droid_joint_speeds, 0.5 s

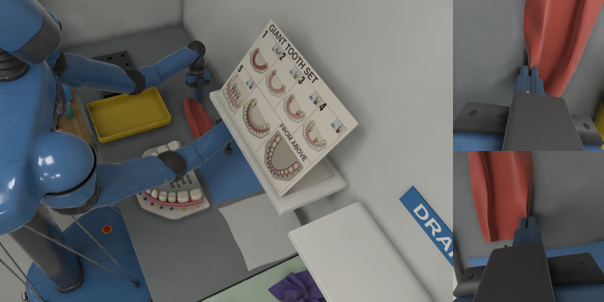R joints -26 47 39 29 -76 -69, 610 157 19, -5 50 -86, 100 1 -5, 3. L joints 23 41 52 18 -103 -109, 609 366 18, -4 -34 -94, -100 -1 5, 3. Torso joints 613. Base. Camera 163 -695 1252, 30 50 -81, 92 -38 10

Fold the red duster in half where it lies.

[0.00, 0.03, -0.06, 0.00, 0.02, -0.02, 0.95, -0.01, 0.02, -0.04, -0.01, 0.02, 0.00, 0.95, 0.000, 0.000, 0.000, 0.000]
